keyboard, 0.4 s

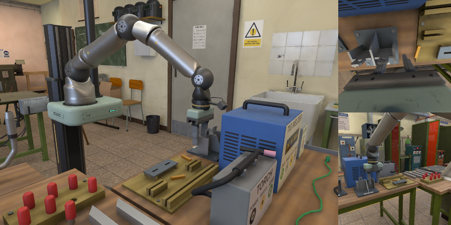R 115 293 773, 0 100 0, -65 0 -76, 44. Camera 354, 0 24 97, 100 -1 0

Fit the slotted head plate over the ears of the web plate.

> a20 r30 s22 q8 z15
